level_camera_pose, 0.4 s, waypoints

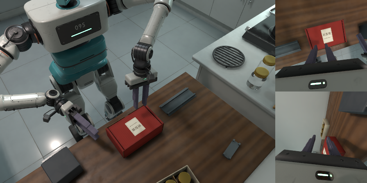R -178 793 407, 78 17 -60, -11 98 14, 50. L 9 772 546, -3 97 -23, -86 -15 -50, 33. Base. Camera 928, 0 78 62, 100 0 0
R455698352578517440489598514050 L502693386497597477414485450033 B500500500

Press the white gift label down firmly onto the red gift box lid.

R455698352578517439489598514050 L513679399496597478415485450060
